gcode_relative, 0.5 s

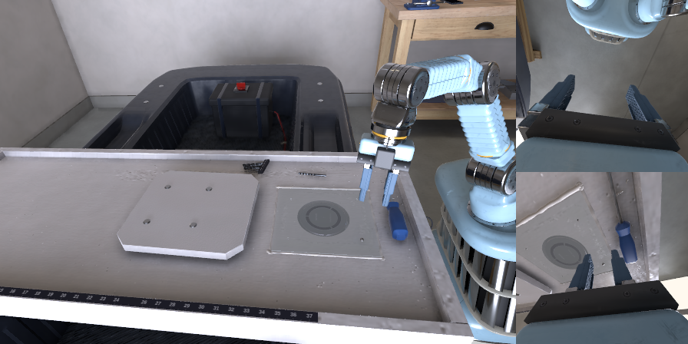R 384 -616 844, 22 -10 -97, 23 97 -5, 34. L 311 -32 961, 0 0 -100, 0 100 0, 94. Camera 925 -758 1298, -80 -14 -59, -13 99 -7

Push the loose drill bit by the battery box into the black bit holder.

T1 G91 G1 X-66.8 Y-99.8 Z1.2 A-6.5 B-9.8 C-30.3 S27.4
T2 G91 G1 X0.0 Y0.1 Z0.0
